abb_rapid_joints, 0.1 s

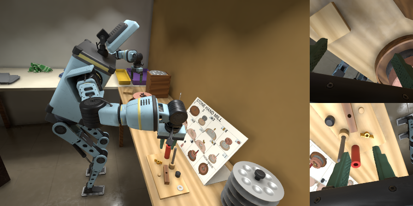R joints 136 82 -101 76 -78 98 -86, 441 -600 978, 1 20 -98, -99 15 2, 38. L joints 120 72 -83 131 97 -97 -83, 380 311 965, 0 0 -100, 61 -80 0, 110. Torso joints 393. Base. Camera 230 -1137 1476, 21 87 -45, 98 -18 11
T_ROB_R: MoveAbsJ [136.0,82.0,-100.8,75.5,-77.6,98.1,-86.3], vmax, fine, tool0;
T_ROB_R: g_MoveTo 38.1;
T_ROB_L: MoveAbsJ [120.3,71.7,-82.6,130.7,96.8,-96.7,-83.2], vmax, fine, tool0;
T_ROB_L: g_MoveTo 110.0;
Set_torso [392.6];
Set_base [0.0,0.0,0.0];

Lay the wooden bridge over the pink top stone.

T_ROB_R: MoveAbsJ [132.1,79.2,-104.5,65.1,-75.3,92.6,-93.9], vmax, fine, tool0;
T_ROB_L: MoveAbsJ [120.5,71.7,-82.5,130.7,96.9,-96.8,-83.2], vmax, fine, tool0;
